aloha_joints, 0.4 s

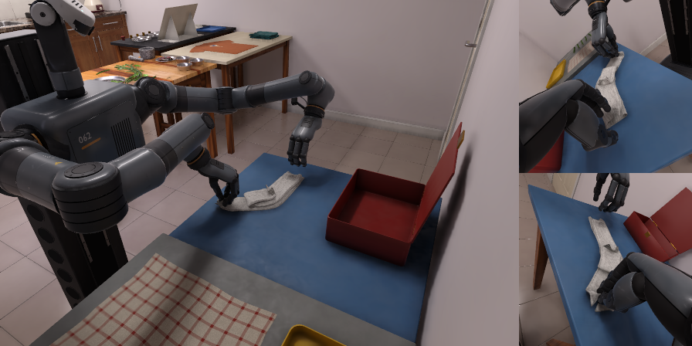R joints 89 37 -77 117 -121 74 -103, 386 108 29, -3 -2 -100, 89 46 -4, 0, tips 16 39 124, 24 51 125, 6 51 124, -13 48 121. L joints 36 64 -13 86 111 -102 -74, 538 346 59, 0 -6 -100, 15 99 -6, 36, tips 17 -21 123, 26 -73 125, 6 -73 125, -15 -73 121. Torso joints 486. Base. Camera 768 -577 589, -31 79 -53, 93 36 -2
[0.635, 1.125, -0.234, 1.494, 1.934, -1.785, -1.284, 0.37, 0.017, -0.021, 0.123, 0.026, -0.073, 0.125, 0.006, -0.073, 0.125, -0.015, -0.073, 0.121, 1.561, 0.639, -1.346, 2.038, -2.113, 1.298, -1.801, 0.00, 0.016, 0.039, 0.124, 0.024, 0.051, 0.125, 0.006, 0.051, 0.124, -0.013, 0.048, 0.121, 0.486, 0.000, 0.000, 0.000]

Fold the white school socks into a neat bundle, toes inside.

[0.634, 1.125, -0.234, 1.494, 1.934, -1.785, -1.283, 0.37, 0.017, -0.021, 0.123, 0.026, -0.073, 0.125, 0.006, -0.073, 0.125, -0.015, -0.073, 0.121, 1.601, 0.624, -1.281, 1.874, -1.885, 1.304, -2.037, 0.00, 0.021, 0.069, 0.110, 0.023, 0.034, 0.117, 0.006, 0.043, 0.120, -0.012, 0.048, 0.120, 0.486, 0.000, 0.000, 0.000]
